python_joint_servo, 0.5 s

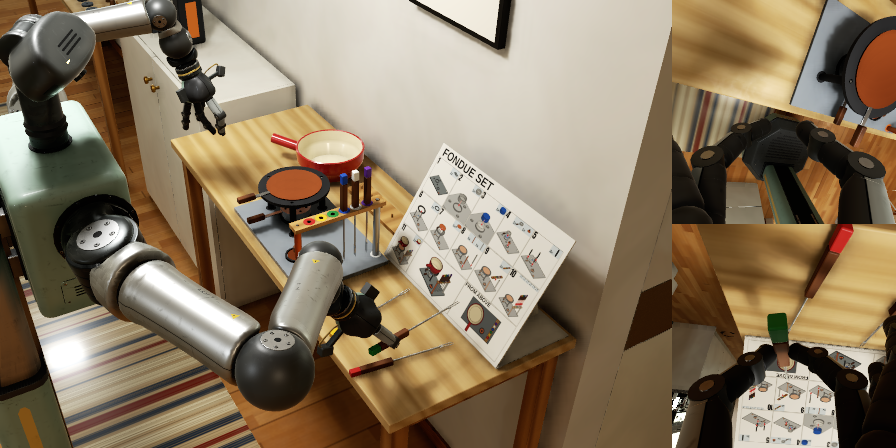R joints 103 76 -114 133 -56 -35 36, 516 -338 115, 60 0 -80, -16 98 -12, 9, tips 0 -16 145, 23 89 140, 0 11 146, -23 86 141. L joints 138 82 -130 107 -76 16 -137, 488 425 202, 24 -24 -94, 25 -92 30, 21, tips 0 20 145, 23 -103 129, 0 -19 147, -23 -102 129. Torso joints 721. Base. Camera -68 -1207 1135, 39 71 -59, 87 -49 -1
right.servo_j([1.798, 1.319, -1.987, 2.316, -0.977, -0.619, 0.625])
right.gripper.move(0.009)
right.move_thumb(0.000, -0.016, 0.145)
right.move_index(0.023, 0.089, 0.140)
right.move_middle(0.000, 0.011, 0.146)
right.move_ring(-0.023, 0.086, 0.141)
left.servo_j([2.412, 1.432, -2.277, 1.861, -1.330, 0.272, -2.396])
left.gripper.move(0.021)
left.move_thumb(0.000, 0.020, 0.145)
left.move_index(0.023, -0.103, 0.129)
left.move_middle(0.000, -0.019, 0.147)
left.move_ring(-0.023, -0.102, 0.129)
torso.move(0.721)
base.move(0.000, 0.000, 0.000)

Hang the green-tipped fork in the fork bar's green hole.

right.servo_j([2.108, 1.054, -1.902, 2.435, -1.334, -0.466, 0.149])
right.gripper.move(0.000)
right.move_thumb(0.000, -0.008, 0.142)
right.move_index(0.023, 0.079, 0.144)
right.move_middle(0.000, -0.001, 0.141)
right.move_ring(-0.023, 0.079, 0.144)
left.move_thumb(0.000, 0.021, 0.145)
left.move_index(0.023, -0.102, 0.130)
left.move_middle(0.000, -0.018, 0.147)
